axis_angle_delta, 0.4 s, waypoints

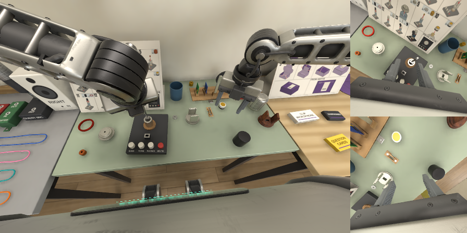R 374 -237 137, 0 0 -100, -58 -82 0, 70. L 358 88 206, 50 19 -84, 31 -95 -3, 42. Base. Head -6 55. Camera 112 -9 476, 57 -6 -82, -11 -99 0

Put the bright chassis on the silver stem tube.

right position: 2.5 5.9 -2.9; rotation: 0.01 0.00 -1.00 28.4
left position: -1.1 10.4 1.1; rotation: -0.04 0.73 -0.68 20.0
base: 0.0 0.0 0.0
